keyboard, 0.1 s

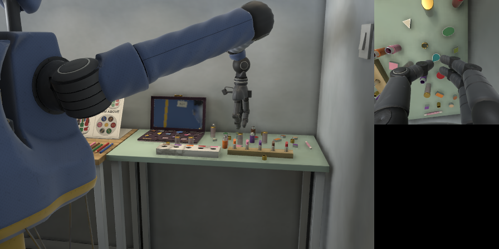R 233 388 1613, -1 100 1, 43 0 90, 12, tips 0 -18 176, 15 16 178, -15 17 178. Base. Camera 459, 0 24 97, 100 1 0

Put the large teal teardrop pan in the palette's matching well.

> f5 x1
